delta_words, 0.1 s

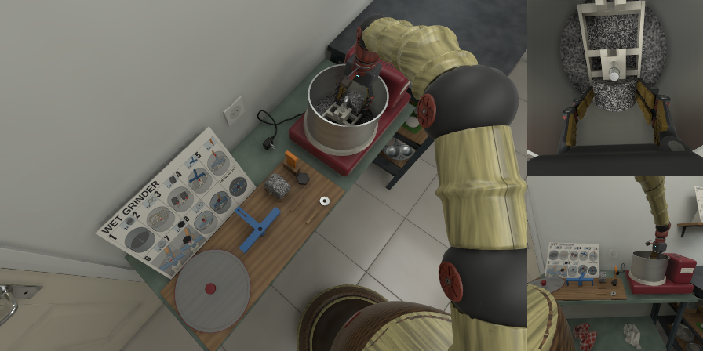R 227 802 614, -1 100 1, -75 -2 67, 83. Base. Camera 951, -9 91 40, 100 10 0

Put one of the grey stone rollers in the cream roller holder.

R down 1 tipaway 0 open 17 B500500500
